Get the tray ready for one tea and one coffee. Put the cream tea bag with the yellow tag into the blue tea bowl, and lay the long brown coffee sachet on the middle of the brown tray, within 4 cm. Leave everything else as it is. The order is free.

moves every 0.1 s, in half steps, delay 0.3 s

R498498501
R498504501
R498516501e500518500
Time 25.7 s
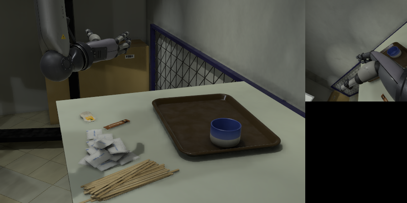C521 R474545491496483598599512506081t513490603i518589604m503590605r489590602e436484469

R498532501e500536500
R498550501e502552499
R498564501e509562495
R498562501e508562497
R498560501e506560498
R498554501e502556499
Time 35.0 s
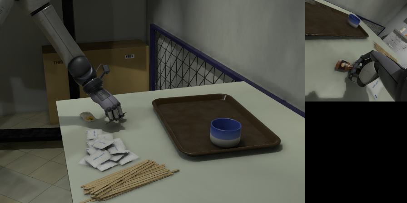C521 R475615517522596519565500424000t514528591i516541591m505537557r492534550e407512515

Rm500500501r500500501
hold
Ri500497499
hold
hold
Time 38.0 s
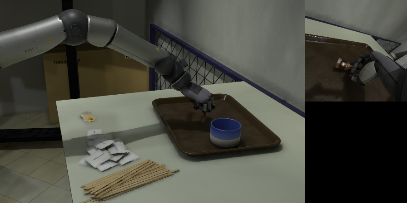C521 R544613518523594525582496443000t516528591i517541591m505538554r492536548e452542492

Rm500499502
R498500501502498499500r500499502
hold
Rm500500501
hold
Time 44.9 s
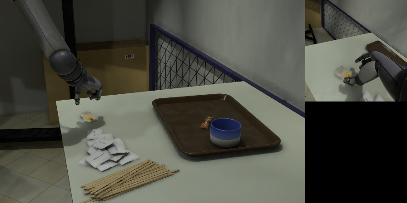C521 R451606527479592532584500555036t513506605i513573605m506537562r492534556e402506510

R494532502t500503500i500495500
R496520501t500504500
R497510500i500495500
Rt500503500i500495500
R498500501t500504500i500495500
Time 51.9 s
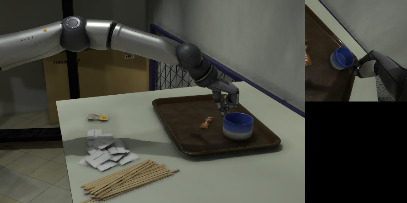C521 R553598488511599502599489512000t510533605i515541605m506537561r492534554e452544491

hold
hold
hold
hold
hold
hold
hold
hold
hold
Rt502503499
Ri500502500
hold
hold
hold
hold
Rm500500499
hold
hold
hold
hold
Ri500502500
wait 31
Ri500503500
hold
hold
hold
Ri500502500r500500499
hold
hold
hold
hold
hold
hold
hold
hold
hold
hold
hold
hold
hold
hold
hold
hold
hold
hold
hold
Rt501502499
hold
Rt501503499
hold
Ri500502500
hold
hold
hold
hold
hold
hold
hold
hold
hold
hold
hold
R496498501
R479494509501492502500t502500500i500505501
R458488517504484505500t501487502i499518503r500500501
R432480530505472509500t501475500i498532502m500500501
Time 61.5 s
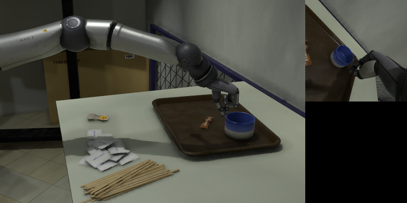C521 R553598488511599502599489512000t510533604i516541605m506537561r492534554e452544491

R413476534506462511500t501474500i498527501
R401478541507458512500i499520498e459410499
R396482542507456512500t501492499i499510497
R393486545508454514500t500498499i499505497
R393490545508454514500i499502499
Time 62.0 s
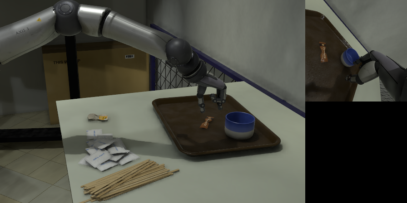C521 R542596492506600506596493527030t512509605i514566608m506537562r492534555e448535493

R391494546508454514500
R391500546508454514500
R389504546507454515500t501501501i500499500e470460490
R389510546507454515500
R390512547507454515500
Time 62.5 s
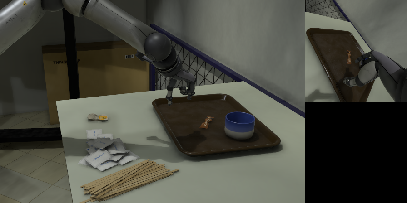C521 R520594502494599511583499556037t512505604i513574606m506537562r492534555e440519492

R391514546508456514500
R393516548508456514500
R391516546508456514500e483484498
R393516548508454514500e486486498
R393516548508454514500e487490500
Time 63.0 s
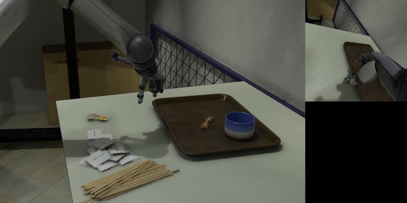C521 R497596511481597512561502580036t513506605i513573606m506537562r492534555e433512491

R393516548508454514500e489494506
R396516545507456512500e489496509
R411514539506462511500
R429510529505472509500
R456506519502482506500
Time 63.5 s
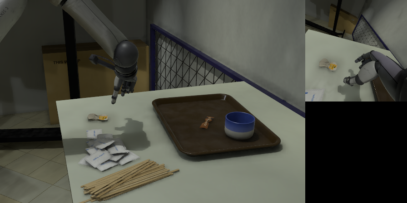C521 R474600521468594509532501595036t513506605i513573606m506537562r492534555e430509491

hold
hold
hold
R497498500
hold
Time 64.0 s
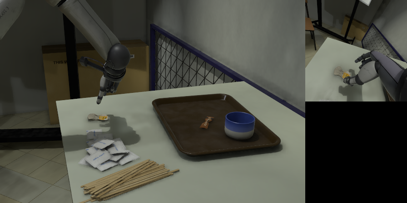C521 R463602526462592506515500599036t513506605i513573606m506537562r492534555e428508493

R493508501500502500500
R488526501500504500500
R481548505501506502500
R475564507501506502500
R475568507500506500500
R478560504500506500500e530524497
R486546501
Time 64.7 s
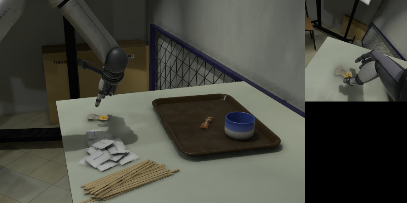C521 R461606526462592507517500598036t513506605i513573606m506537562r492534555e430511494

R490534500
R493526501t500502500i500497500
R496516501
hold
Rt500502500i500497500
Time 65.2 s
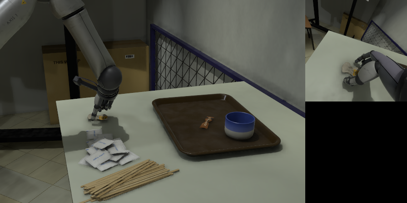C521 R458617527462592508520500598036t513506605i513573606m506537562r492534555e435514494

hold
R498498501t500503500i500496500
Ri500495500
Rt500503500
Rt500503500i500494500
Rt500504500i500493500
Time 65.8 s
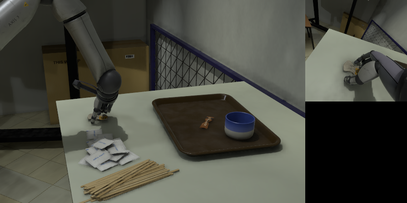C521 R457619527462592508520500598029t513510605i513566606m506537562r492534555e436516494

Rt500504500i500493500
R499496498t499505500i500493500
Rt499505500i500493500
Rt500506500i501493500
R498498501t500506499i501492499
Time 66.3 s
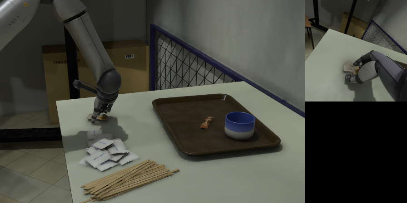C521 R457619527462592508520500598020t513514605i513557606m506537562r492534555e436516494

Rt500507499i501493499
Rt500506500i501494500
Ri500495500
Rt500504500i501494499
Rt500506500i501493498
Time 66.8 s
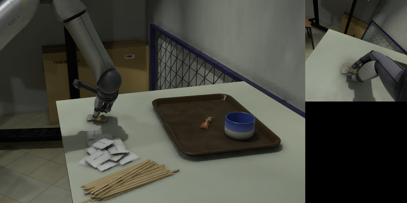C521 R458619527462592508520500598005t513524604i514546606m506537562r492534555e436515494

Rt500506500
Rt500506500
Rt500508499
Rt500509499
Rt501508498
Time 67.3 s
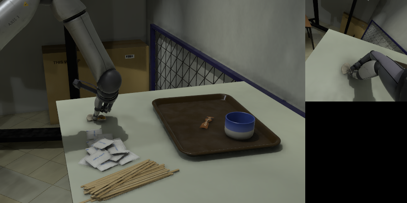C521 R458619527462592508520500598000t512527605i515541605m506537562r492534555e436515494

R499492498t501512496i501491496m500500498r500500498
R499482498t501511496m500500497
R502462499500500497500t501510497i502492497r500500497
R503444498t500508498i501493498m500500497
R510436497r500500498
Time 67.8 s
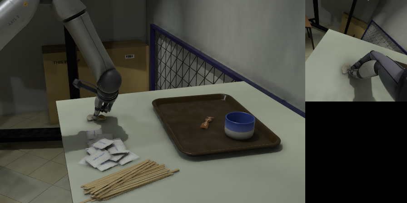C521 R458618527462592508520500598000t512529606i514543605m506537561r492534554e436515494

R515440496500500500500t500507498r500501499
R515456496i501494498
Rm500500501
Rr500500501
Rt500507498i501495498
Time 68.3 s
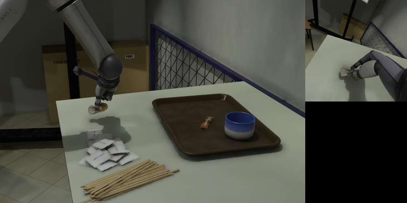C521 R460608526463593508521500598000t512529606i514543605m506537558r492534551e430510493

Rm500500501
hold
R500498500
R516496495499504496500
R537492489498512491500r500499501
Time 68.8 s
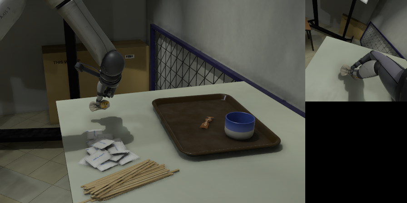C521 R461606526463592508521500598000t512530605i514543605m506537559r492535552e429509493

R571486481498522484500e506500485
R596480474497528477500t501506499e509502483
R615478469496534472500e512504483
R623476466496536472500e516506488
R624476465496538472500e518510491
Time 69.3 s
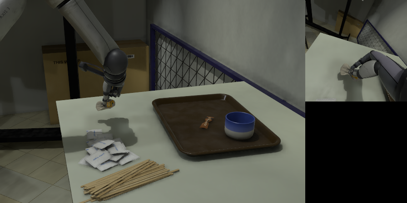C521 R468605524468594510528499596000t512530605i514543605m506537559r492534553e429509493

R624476465495538471500e519514493
R626476466497538470500
R626476466497538470500
R624476467497538470500t501506498
R624478467495538471500
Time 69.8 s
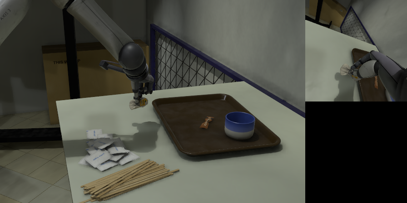C521 R495600517490599513551494586000t512530606i514543605m506537559r492534553e433510490

R624478467495538471500
R627478468495538471500
R627480468495536471500e540548497
R625486469495536471500
R616492471496534472500
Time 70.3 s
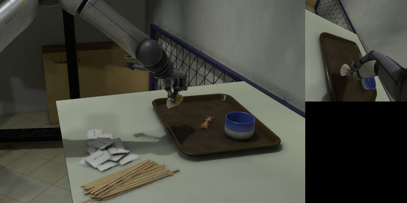C521 R525595510516598509571483568000t512529605i514542605m506537559r492534553e439518490

R606498474498532474500m500500501
R593504476497528477500
R585508480497526477500
R581512480498526478500
R578514480497526480500
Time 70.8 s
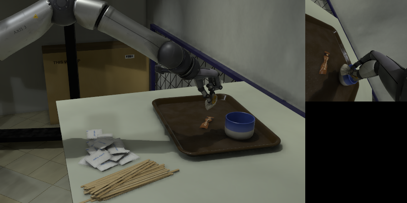C521 R547594504533594501581472552000t511529605i514542605m506537560r492534553e446528490

R569516482498522481500
R557516486498518484500
R538510493499512488500
R517506499
hold
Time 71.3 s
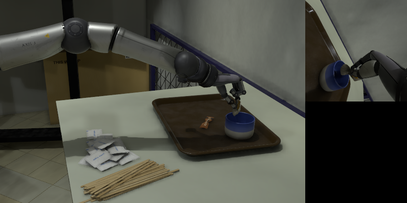C521 R564596499545589492584461538000t511529605i514542605m506537560r492534553e453545490

R498498501
hold
hold
hold
hold
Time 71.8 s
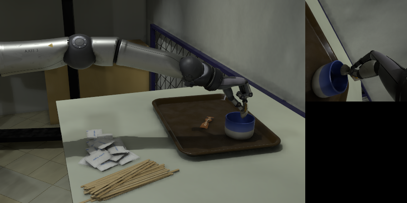C521 R568598499548587490584458535000t511529605i514542605m506537560r492534553e455556489

hold
hold
hold
hold
hold
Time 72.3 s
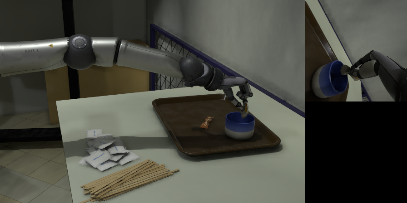C521 R568598499548587490584458535000t511529605i514542605m506537560r492534553e455556488

hold
hold
hold
hold
hold
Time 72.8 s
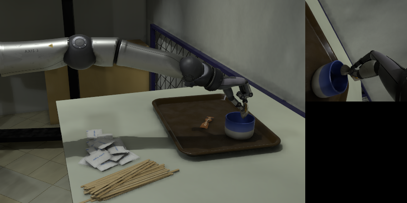C521 R568598499548587490584458535000t511529605i514542605m506537560r492534553e455556488

hold
hold
hold
hold
hold
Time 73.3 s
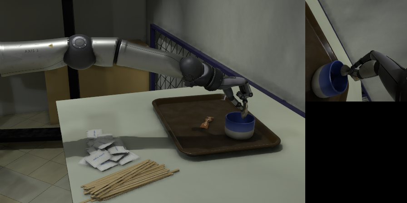C521 R568598499548587490584458535000t511529605i514542605m506537560r492534553e455556488

hold
hold
R496514498
R495528496
R495542496
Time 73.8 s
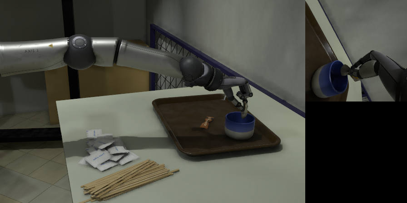C521 R568598499548587490584458535000t511529605i514543605m506537560r492534553e455556488

R496542498
R496542498
R497538500
R496526498
hold
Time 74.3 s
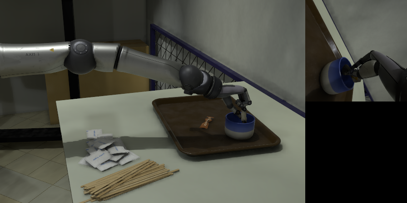C521 R568605499548587490584458535000t512529605i514543605m506537560r492534553e455559488

R496502501
hold
hold
hold
hold
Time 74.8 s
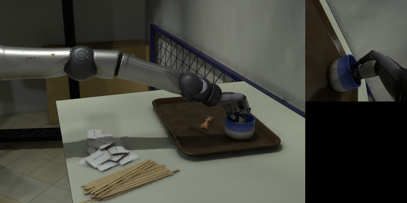C521 R568609498548587490584458535000t512529605i514543605m506537560r492534553e455563487

hold
hold
R494496499
hold
hold
